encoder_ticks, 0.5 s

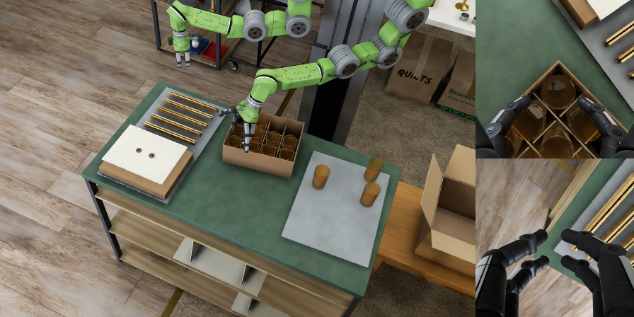R joints 66 -5 72 39 130 134 28, 268 -617 147, 0 0 -100, 81 59 0, 15, tips 19 -15 146, 18 15 147, -18 15 146, -18 -15 147. L joints -45 13 64 19 20 -81 121, 541 -237 151, 36 -28 -89, -60 -80 0, 126, tips 18 98 131, 18 -104 128, -18 -38 148, -18 38 148. Torso joints 776. Base. Camera 1588 208 1482, -56 -23 -79, -42 91 3
2798,1989,2868,2492,3529,3577,2367,15,19,-15,146,18,15,147,-18,15,146,-18,-15,147,1542,2192,2771,2267,2270,1129,3428,126,18,98,131,18,-104,128,-18,-38,148,-18,38,148,776,0,0,2048

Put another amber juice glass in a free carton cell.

2799,1991,2865,2492,3530,3575,2368,15,19,-15,146,18,16,147,-18,16,146,-18,-15,147,1674,1940,2974,2391,2411,1004,3260,126,18,98,130,18,-104,128,-18,-37,147,-18,38,147,776,0,0,2048
